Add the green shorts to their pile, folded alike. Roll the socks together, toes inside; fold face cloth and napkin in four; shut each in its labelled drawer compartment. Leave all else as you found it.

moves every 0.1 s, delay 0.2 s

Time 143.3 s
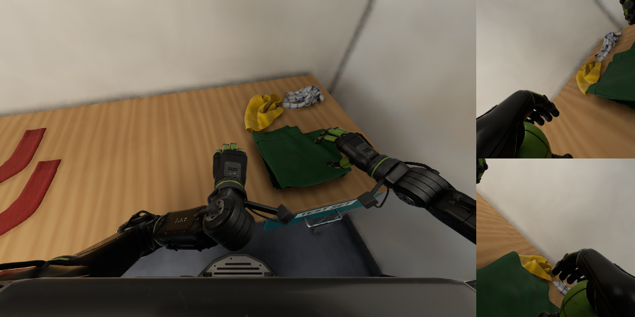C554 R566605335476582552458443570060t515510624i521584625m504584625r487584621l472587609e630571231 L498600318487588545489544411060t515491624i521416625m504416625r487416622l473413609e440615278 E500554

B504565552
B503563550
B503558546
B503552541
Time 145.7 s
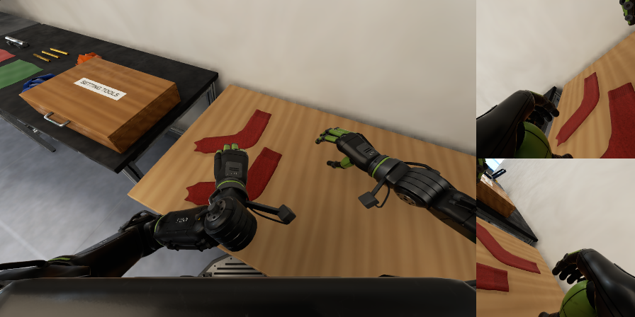C554 R567605335476582552457443570060t515510624i521584625m504584625r487584621l472587609e631570231 L498600318487588545489544411060t515491624i521416625m504416625r487416622l473413609e442615278 E500554

B516527525
B511518517
B505509509
hold
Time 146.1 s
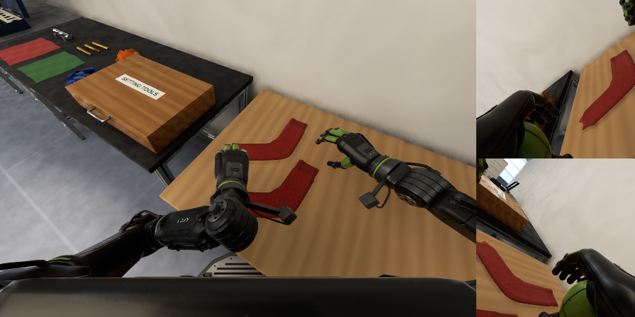C554 R567605335476582552457443570060t515510624i521584625m504584625r487584621l472587609e632570230 L499600318487588545489544411060t515491624i521416625m504416625r487416622l473413609e443615278 E500554

hold
hold
hold
hold
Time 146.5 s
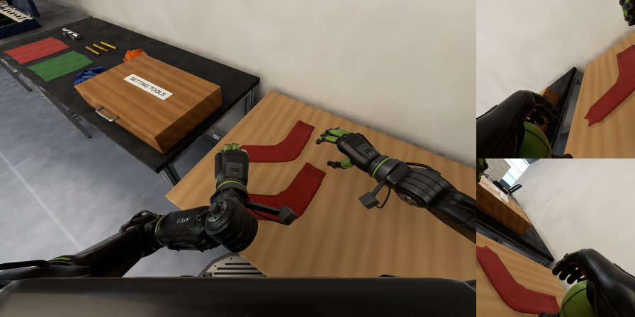C554 R567605335476582552458443570060t515510624i521584625m504584625r487584621l472587609e630570231 L499600318487588545489544411060t515491624i521416625m504416625r487416622l473413609e441615279 E500554

hold
hold
hold
R500499504499502500500 L499499504499503500500
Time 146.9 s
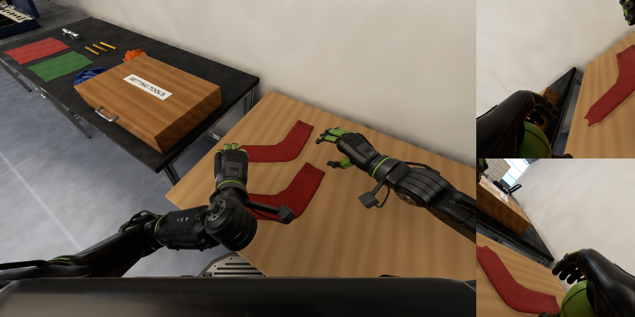C554 R567605335476582552457443570060t515510624i521584625m504584625r487584621l472587609e630571231 L498600318487588545489544411060t515491624i521416625m504416625r487416622l473413609e441615278 E500554

R501499510498505500500 L498499510498506500500
R502499517496507500500 L498500515497510500500
R503499521495509500500 L499501518496513500500
R503499522495510500500 L498501520496514499500
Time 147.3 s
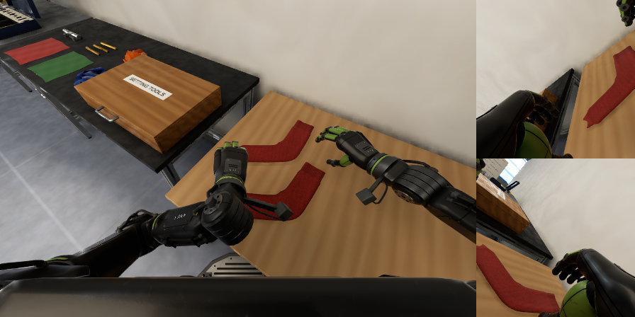C554 R567605338478583552460444572060t515510624i521584625m504584625r487584621l472587609e629573233 L498600321489589544485543411060t515491624i521416625m504416625r487416622l473413609e439615279 E500554

R503500521495510500500 L498501520496514499500
R503500520496510500500 L499501519496514500500
R503499520496510500500 L499501518496514500500
R503500520495510500500 L499502518495514499500
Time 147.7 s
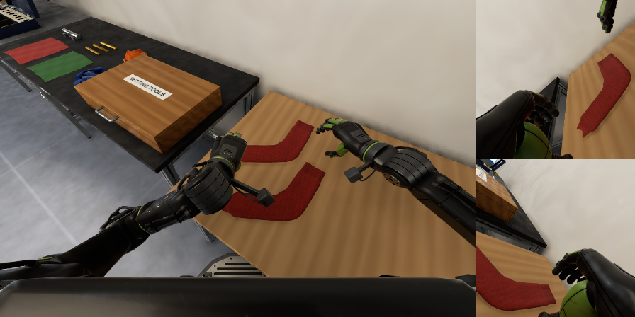C554 R569606347485587547471450582060t515510624i521584625m504584625r487584621l472587609e626582242 L498601329498592540467537413060t515491624i521416625m504416625r487416622l473413609e430612281 E500554

R502500519495510500500 L499502518495514499500
R502501518495510499500 L499503516496514499500
R502501518495510499500 L500503515496514499500
R502501518496510500500 L500504515496514499500
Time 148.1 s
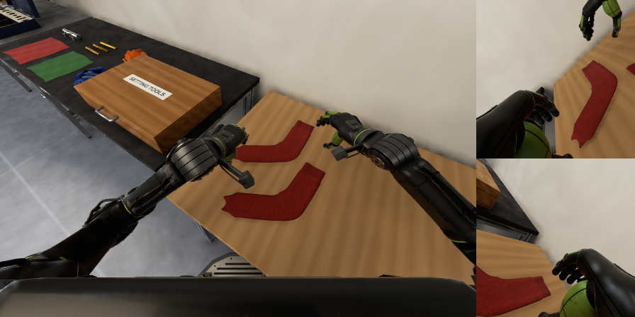C554 R571607356491590542484457589060t515510624i521584625m504584625r487584621l472587609e620590252 L499602337505594532448530420060t515491624i521416625m504416625r487416622l473413609e423608284 E500554

R502501517496510500500 L500504515496513500500
R501501516495510500500 L501504513496513500500
R501501516495509500500 L502504512496514499500
R501502516495509500500 L502504512495514499500
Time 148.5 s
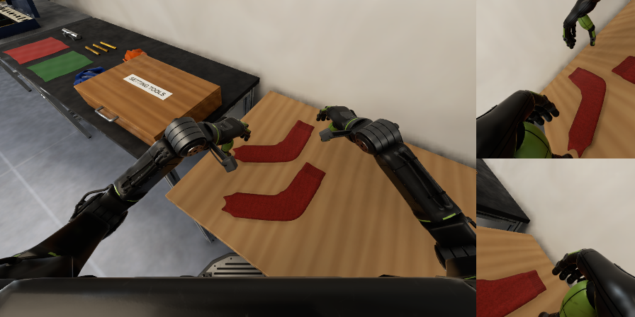C554 R573608364498593536498464593060t515510624i521584625m504584625r487584621l472587609e613596262 L500605344512596524433526431060t515491624i521416625m504416625r487416622l473413609e418603287 E500554

R501502515495510500500 L502504511495514500500
R500502515495510500500 L504504511496514500500
R500503517496510500500 L506506510497513500500
R501506519496510501500 L507508511498513502500
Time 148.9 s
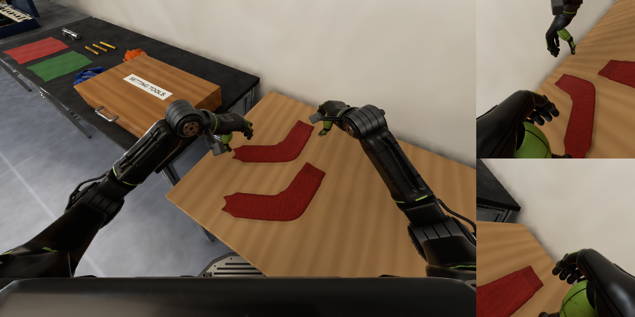C554 R574610371502596528512472595060t515510624i521584625m504584625r487584621l472587609e606597272 L501607349516598514419521445060t515491624i521416625m504416625r487416622l473413609e417598291 E500554

R501508520495510502500 L508511512499514504500
R501510521495510502500 L509513511499514504500
R501512520495510502500 L508515511499514504500
R501514519496511502500 L508516510500514504500
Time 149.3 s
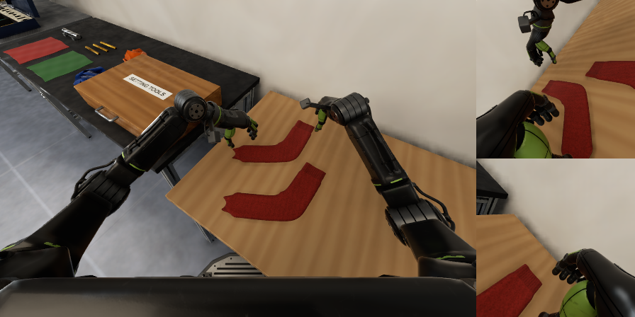C554 R574613380504598520527479594060t515510624i521584625m504584625r487584621l472587609e598598282 L505611354515599507409517463060t515491624i521416625m504416625r487416622l473413609e422594297 E500554

R500515518496511501500 L508517510500513504500
R499517517495510501500 L508519509499513504500
R499518516495510502500 L507520507499514504500
R499517513496509502500 L506519505500513503500
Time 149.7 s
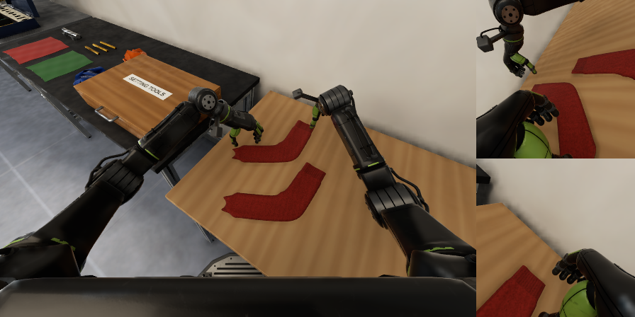C554 R575620388504599512542488590060t515510624i521584625m504584625r487584621l472587609e588596291 L509619359510599503402510483060t515491624i521416625m504416625r487416622l473413609e430590302 E500554

R498514510497508501500 L505516503500511503500
R498511506498506501500 L504512502500508503500
R498507504499504501500 L502508501500505502500
hold
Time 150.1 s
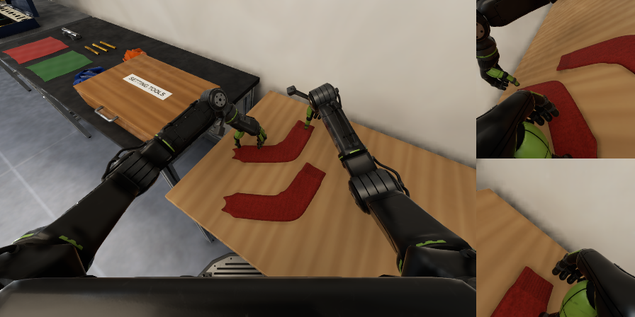C554 R575628394502600504555495584060t515510624i521584625m504584625r487584621l472587609e579593298 L512628362505600500400505502060t515491624i521416625m504416625r487416622l473413609e440587306 E500554

L499500499
hold
hold
R499501499 L499500498
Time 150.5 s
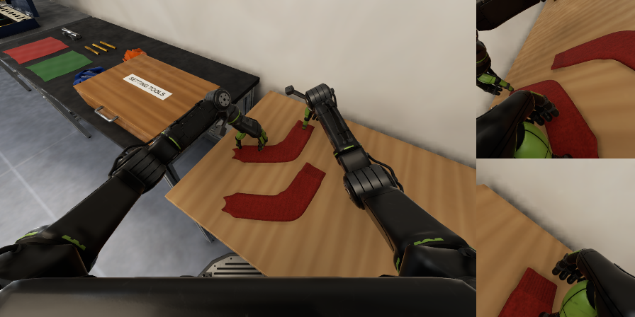C554 R574630396501600503558497582060t515510624i521584625m504584625r487584621l472587609e577592299 L512630362503600500400503507060t515491624i521416625m504416625r487416622l473413609e443586306 E500554

R498502498 L498502498
R496503497 L497503498
R495504497 L496504497
R495505497 L496504497
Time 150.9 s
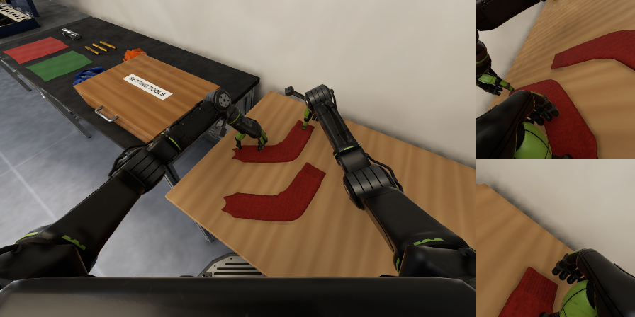C554 R574631396501600503558497582060t515510624i521584625m504584625r487584621l472587609e577592299 L512631362503600500400503507060t515491624i521416625m504416625r487416622l473413609e443586306 E500554

R495506497 L496504497
R496506497 L496505497
R496506497 L497505497
R497506498 L498505498
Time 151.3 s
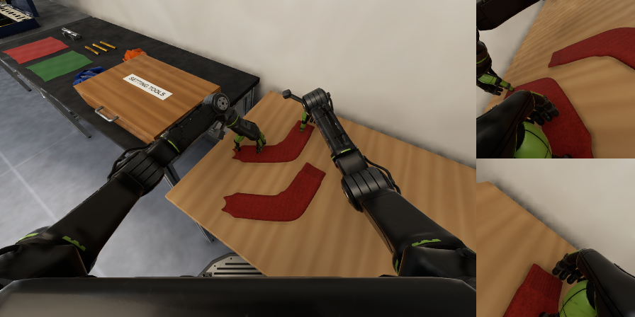C554 R572634395501600503558497582060t515510624i521584625m504584625r487584621l472587609e576594298 L511633362503600500400503507060t515491624i521416625m504416625r487416622l473413609e442588305 E500554

R498506499 L499506498
R499506499 L499506499
R499505498 L499505499
R499503498 L500503499
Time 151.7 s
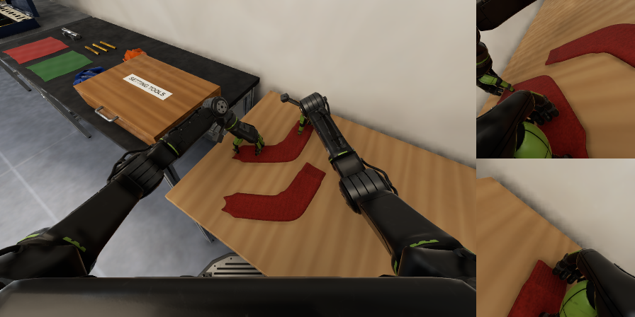C554 R571637394502600503558497582060t515510624i521584625m504584625r487584621l472587609e575595298 L510636361503600500400503507060t515491624i521416625m504416625r487416622l473413609e442589305 E500554

R499501499 L500502498
hold
hold
hold
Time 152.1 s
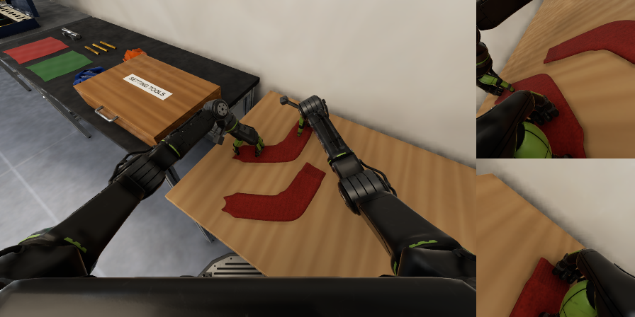C554 R571639394501600503558497582060t515510624i521584625m504584625r487584621l472587609e575595297 L510638361503600500400503507060t515491624i521416625m504416625r487416622l473413609e443590304 E500554

R499500499 L499500499
R499501499 L499501499
hold
Rt501499500
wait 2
R499500498t501505500i500498500m500499500r500494500l500494500 L500500499t500495500i500502500m500501500r500506500l500507500
R499500497t501512500i500494500m500497500 Lt500489500i499505500m500503500
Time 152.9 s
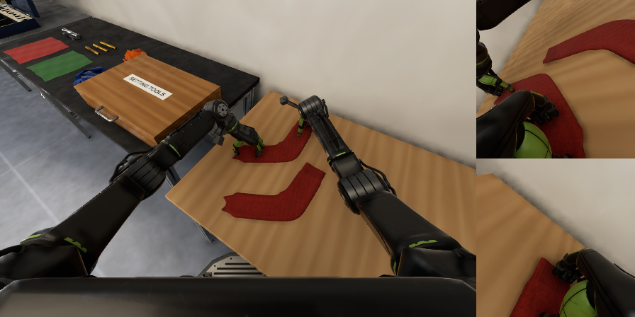C554 R571639395501600503558497582060t514509624i521584625m504584625r487584621l472587609e575595298 L510638361503600500400503507060t515491624i521416625m504416625r487416622l473413609e443590304 E500554

R498500496t502522498i500489500m500494500 L501500499t501478497i499511499m500505499
Rt503532493i499484498m500491499r500497500l500498500 Lt502469494i499516498m500509499r500503500l500502500
R499500497t502526493i499485498m500490499r500495500l500495500 L501500499t502474494i500515498m500510499r500505500l500504500
R499499497t501514496m500492499r500493500l500494500 L502500499t501489498i500509499m500509500r500508500l500507500
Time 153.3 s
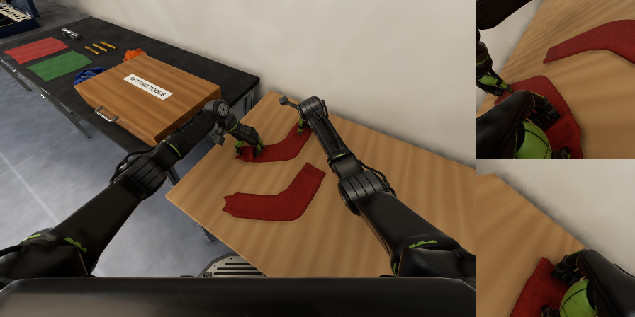C554 R571639394501600503558497582046t515519624i521578625m504581625r487579621l472581609e575596297 L511638361503600500400503507046t515481624i521421625m504418625r487421622l473420609e443589305 E500554

R498499497t499498501i500499500m500497500r500496500l500496500 Lt499502502m500506500r500509500l500509500
R498498497t498484505i501506501m500501501r500499500l500499500 L501499498t499507503i500501501r500508500l500508500
R497498497t498478506i501510502m500503502r500502500l500502500 Lt499509503i500498501m500501500r500503500l500503500
R498498497t499483504i501506501m500501501r500501500l500500499 L501499498t499512503i500495502m500499501r500498500l500498500
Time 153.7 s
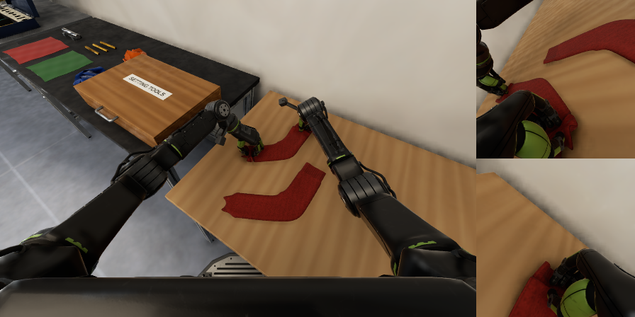C554 R570640393501600503558497582013t517541619i520565624m504572624r487573621l472575609e575596296 L512639361503600500400503507013t516461621i520435624m504430624r487430622l473428610e444589304 E500554

R498499497i500502501l500499500 L502499499t499514502i501492501m500497501r500494500l500494500
R498500496t500498501i500501500r500496500l500496500 L502500499t499510502i501495501m500499501r500497500l500497500
Rt500505500i500498500m500499500r500494500l500495500 L501500499t500508501i501497500
R498500497t501512498i500495499m500497499 L501500499t500503501m500499500r500504500l500504500
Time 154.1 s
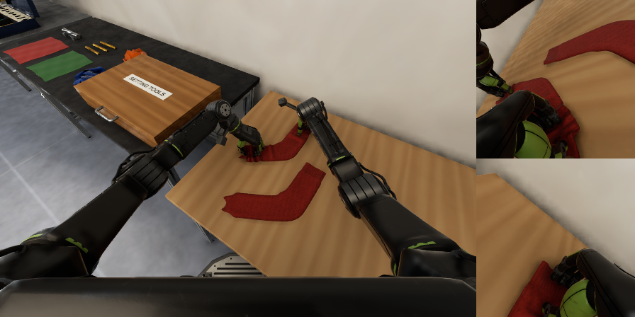C554 R570639392501600503558497582035t515523624i521573625m504573625r487574621l473575609e575597296 L513639361503600500400503507029t515473624i521430625m504429625r487429622l472426610e444589305 E500554

R498500497t502522494i499489498m500494498l500497500 L501501499t501493499i500503500m500501500r500506500l500506500
R498500497t503528490i499485497m501491498r500498500l500498500 L501501499t501484496i499508498m500503499
R498499497t502522491i499487496m501492498r500497500l500497500 Lt502474492i499513497m500506498
Rt501512495i500491498m500493499r500496500l500496500 L501500499t503474490i499514496m500508498
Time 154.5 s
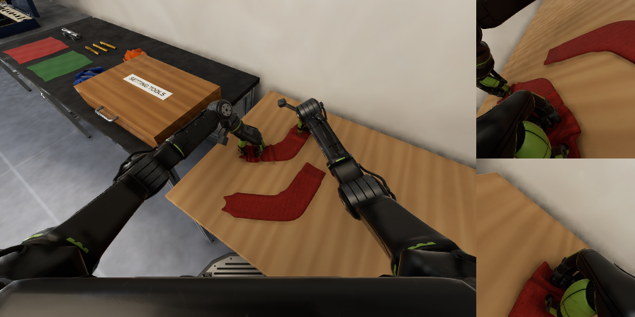C554 R569640391501600503558497582013t517539621i521565624m504569624r487568621l473570609e576598295 L513638361503600500400503507029t515474624i521431625m504429625r487433622l472431610e445589305 E500554

R498498497t500506498r500495500l500495500 L501499498t502482493i500510497r500502500l500502500
R498498497t501507498i500490498m500496500 L501499498i500508498m500505499r500503500l500503500
R498498497t500507498r500496500l500496500 L501499499t501489495i500510497m500505499r500504500l500504500
R498499497t500508497i500490497m500496500r500497500l500497500 L501499499t501488495i499511497m500505499r500504500l500504500
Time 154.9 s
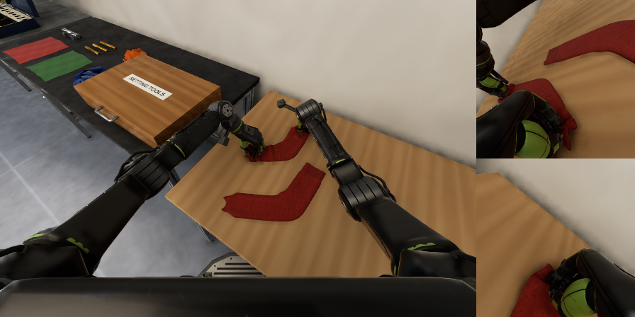C554 R568640390501600503558497582000t517549618i521562624m504562623r487563622l473565609e576598295 L514639361503600500400503507000t517453618i521439623m504437623r487435622l472433610e446589304 E500554

R498499497r500497500l500497500 L501499499i499512497
R498499497t501510496i500488496m500496499r500497500l500497500 L502499499t502487494m500505499r500502500l500503500
R498499497t501513494i499486495m500495498 L502500499t502486494i500514496r500502500
R498499496t501514493i499486495 L502500498t502485493i500514495m500505499r500503500l500502500
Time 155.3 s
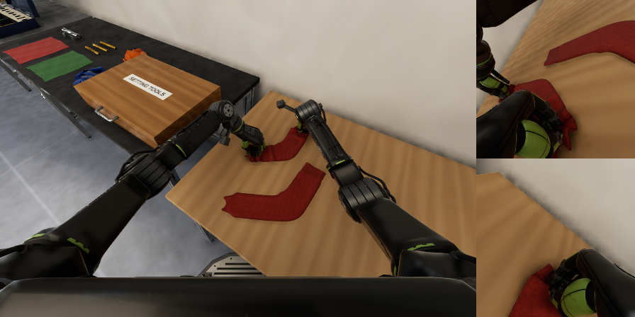C554 R568639390501600503558497582000t517549619i521561625m504559624r487559622l473561609e576599294 L515639361503600500400503507000t516453619i520439624m504439623r487440622l472437610e446589305 E500554

R498499496t501514493i499485495m500495498r500499500l500499500 L502500498t502484493m501505499l500502500
R498499497r500499500l500499500 Li499515494m501506498r500502500l500502500
Rt501515492i499484494m501495498 Lt502483492
Ri499484494m501494498r500498500l500498500 L500500499r500502500l500502500
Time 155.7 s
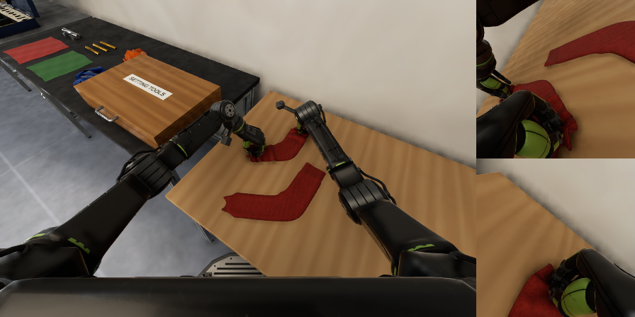C554 R567639389501600503558497582000t517550619i521561625m504558624r487558622l473560609e576599293 L516639361503600500400503507000t517454620i521440625m504441624r487442622l472440610e447589305 E500554

Li499516494m500506498
hold
Rt502516492
Ri499483494
Lt502482491
Rm500494498r500499500l500499500 Li500517494
hold
Rt502516491m500493497 Lm500506497r500501500
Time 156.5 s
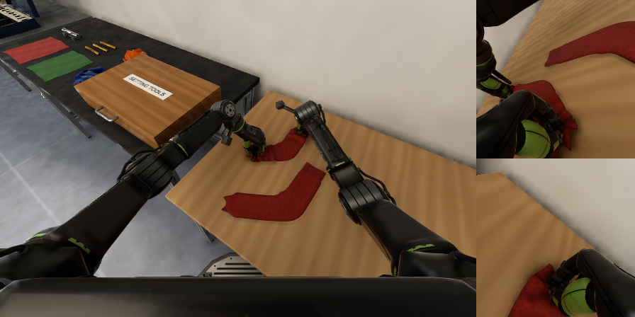C554 R567639389501600503558497582000t517550620i520561625m504558624r487555622l473557609e576600293 L516639361503600500400503507000t517453620i520439625m504442624r487445622l472443610e448589305 E500554

Rt502517491i500482493r500499500 Ll500501500
Lm500507497
hold
R499498499l500499500 L499499498
R499496499e502496503 L499497498i498517494
R500492499 L499493498
R500488499 L499489499t502481491
R499487499 L499487499i498518493r500501500l501501500
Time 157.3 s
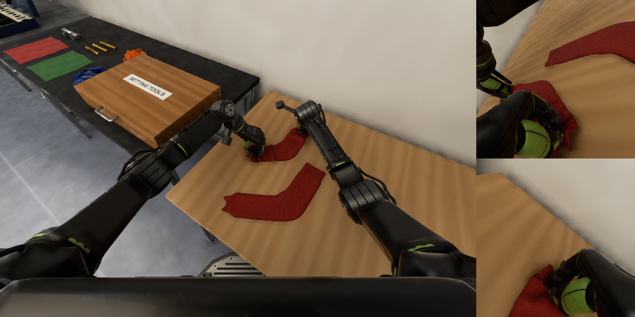C554 R567639388501600503558497582000t517550620i521560625m504557624r487554622l473556609e577599293 L516638361503600500400503507000t517453620i522440625m504442624r487445622l472443610e447589305 E500554

R499487499 L499487499
R499488499 L499489499t502481490m501507497
R499491499 L499492499
R499494499 L499495499
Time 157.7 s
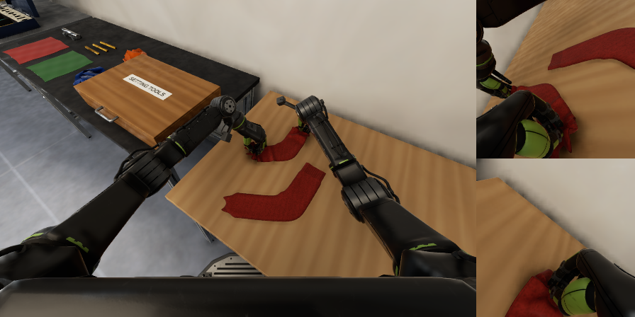C554 R567635388502600503558497582000t517551620i521560625m504556624r487554622l473555609e577598294 L516634361503600500400503507000t516453621i521439626m504443624r487446622l472444610e446588305 E500554

L499497499
hold
hold
R500492499500501500500 L500492498500501500500
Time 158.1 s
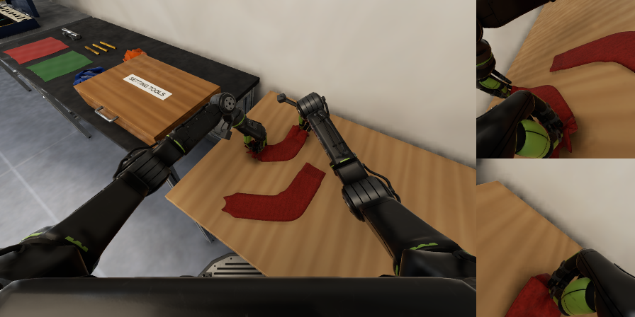C554 R567632388501600503558497582000t517551620i521560625m504556624r487554622l473555609e578598294 L516632361503600500400503507000t516453621i520439626m504443624r487446622l473444610e446587306 E500554

R500485497 L501485496500502500500
R501479493500502499500 L502479492500502500500e495493504
R503476488499503499500 L503475487500502500500
R504475485500503500500 L504474484500503500500
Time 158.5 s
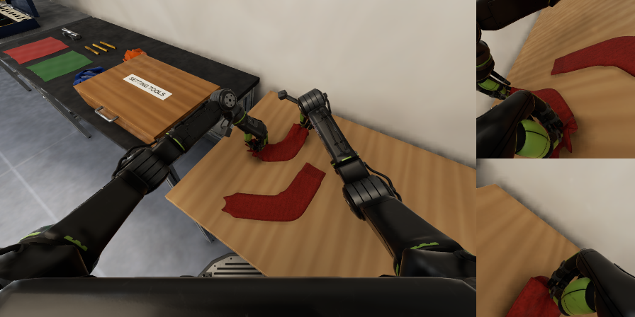C554 R567628387501600503559497581000t517551620i521560625m504556624r487554622l473555609e578597295 L517628360503600500400503509000t516453621i520439626m504443624r487446622l473444610e446586306 E500554

R505476482500503500500 L504476481500503499500
R505479479499503500500 L505479479500503499500
R506481477499503500500 L505482477500503500500
R506484475 L505484476
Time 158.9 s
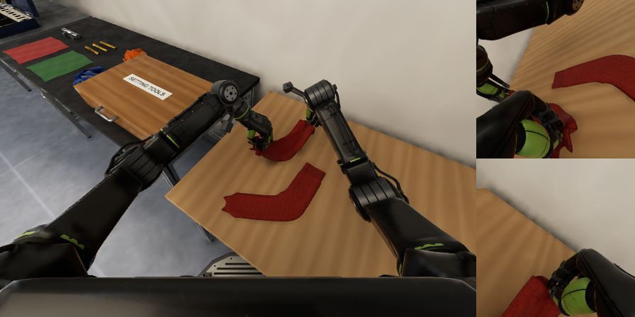C554 R569619382502600503562497578000t517551620i521560625m504556624r487554622l473555609e581597294 L519618354503600500401503512000t516453621i520439626m504443624r487446622l473444610e442585307 E500554

R506486473 L504487474
R505488473e515503488 L504489474
R505490472 L504490474
R505491471 L504492474
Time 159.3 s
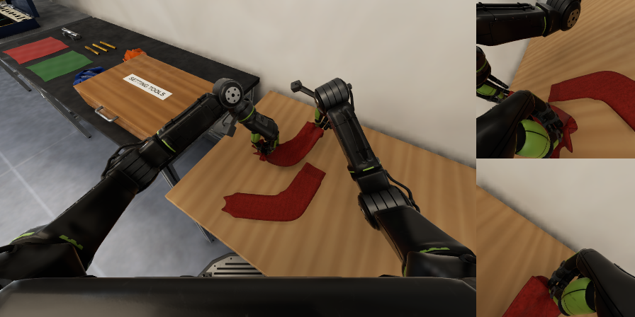C554 R572612370502600502564497577000t517551620i521560625m504556624r487554622l473555609e586598289 L521611342503600500401503515000t516453621i520439626m504443624r487446622l473444610e439586306 E500554

R505492471 L504493474
R505493472 L503494474
R505494471 L503494474
R505494471 L503494475
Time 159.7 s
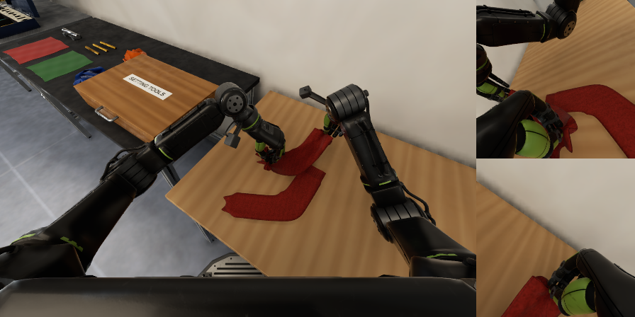C554 R575608359502600502564497577000t517551620i521560625m504556624r487554622l473555609e592600283 L523608333503600500401503515000t516453621i520439626m504443624r487446622l473444610e438588305 E500554

R505495472e514501484 L503495475
R504495474500500499500e521494485 L503496476
R503496477e527485487 L502496479
R502497483e523485490 L501497485
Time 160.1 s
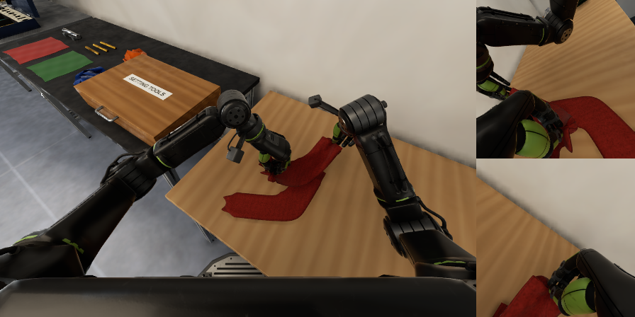C554 R578606345502600502564497577000t517551620i521560625m504556624r487554622l473555609e598602276 L525606321503600500401503515000t516453621i520439626m504443624r487446622l473444610e437591303 E500554

R501498488e515490493 L501498490
R500498494e507496497 L500499494
Re502499500
hold
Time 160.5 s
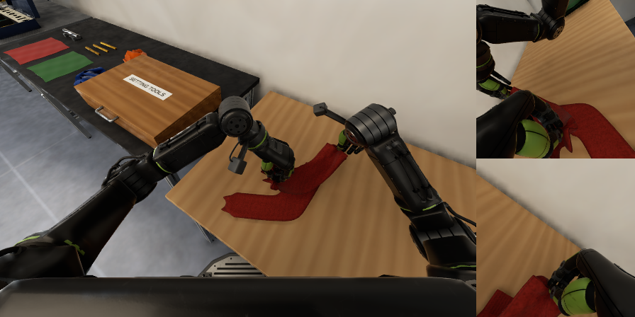C554 R579606339503600502564496577000t517551620i521560625m504556624r487554622l473555609e607597271 L526605315503600500401503515000t516453621i520439626m504443624r487446622l473444610e437592303 E500554

R499499499
hold
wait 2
B497500500
B488502500
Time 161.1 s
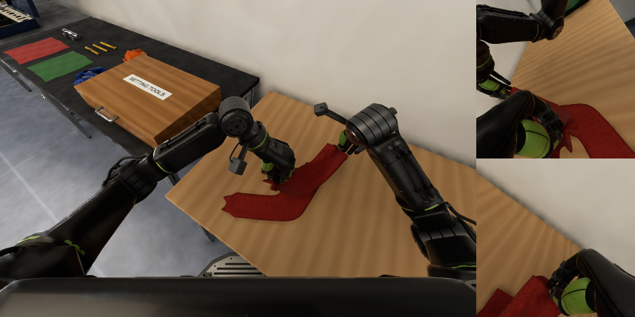C554 R579606339503600502564497577000t517551620i521560625m504556624r487554622l473555609e607596271 L526605315503600500401503515000t516453621i520439626m504443624r487446622l473444610e437592303 E500554

B473505500
B459508500
R498495493501500500500 B450509500
B447509500
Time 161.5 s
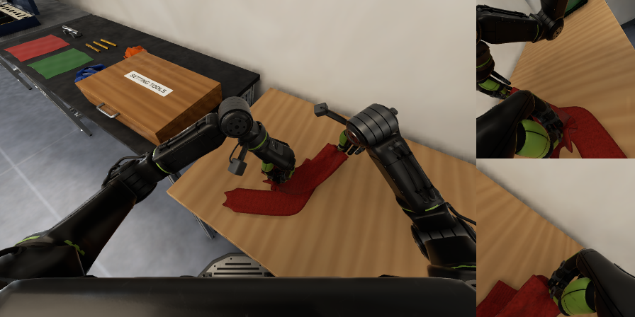C555 R579606337503600501564497577000t517551620i521560625m504556624r487554622l473555609e607596268 L526606313503600499401503515000t516453621i520439626m504443624r487446622l473444610e436592300 E500554

B451508500
B460507500
B474505500
hold
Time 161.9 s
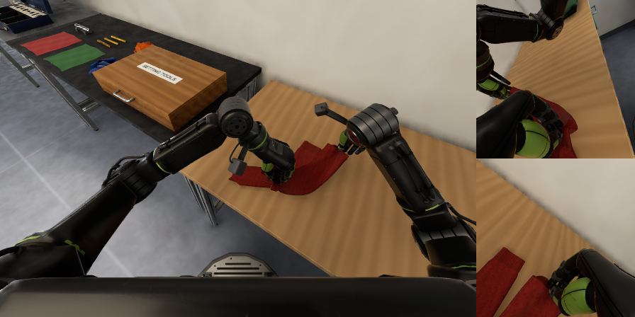C554 R579605340503600502564496577000t517551620i521560625m504556624r487554622l473555609e608597275 L526605315503600500401503515000t516453621i520439626m504443624r487446622l473444610e438592307 E500554

hold
hold
hold
hold
